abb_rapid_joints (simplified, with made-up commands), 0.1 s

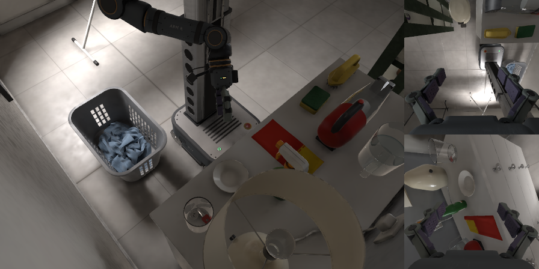R joints -46 34 142 -19 -69 -22, 345 -342 126, 60 -40 -69, -58 38 -72, 106. L joints -2 135 119 130 -69 22, 402 338 379, 0 0 -100, 0 -100 0, 106. Torso joints 858. Camera 670 -729 869, -38 35 -86, 67 74 1
T_ROB_R: MoveAbsJ [-46.3,34.0,142.2,-19.2,-69.2,-22.2], v10, fine, tool0;
T_ROB_R: g_MoveTo 105.9;
T_ROB_L: MoveAbsJ [-1.9,134.5,118.6,130.0,-68.7,21.5], v10, fine, tool0;
T_ROB_L: g_MoveTo 106.0;
Set_torso [858.1];

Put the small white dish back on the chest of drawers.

Stop;
